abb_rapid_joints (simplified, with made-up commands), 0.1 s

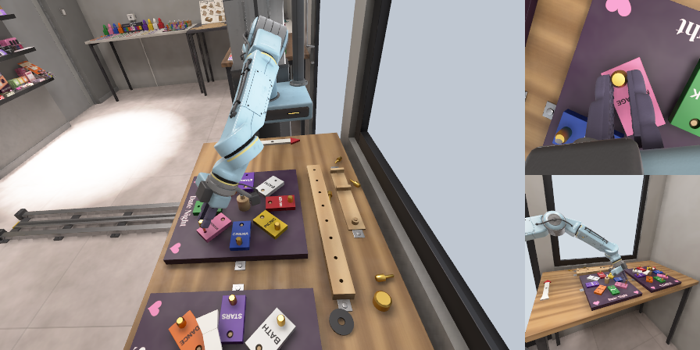R joints -8 69 -28 57 -21 44 57, 796 -135 53, 31 -51 -80, -86 -51 0, 12. Torso joints 511. Base. Camera 1169 35 471, -78 -6 -62, 1 99 -10
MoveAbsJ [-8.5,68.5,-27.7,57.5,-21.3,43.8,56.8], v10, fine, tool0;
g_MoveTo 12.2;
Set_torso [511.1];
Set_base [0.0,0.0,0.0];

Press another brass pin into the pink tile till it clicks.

MoveAbsJ [-8.5,68.3,-27.5,59.0,-20.5,41.3,58.2], v60, fine, tool0;
g_MoveTo 6.0;
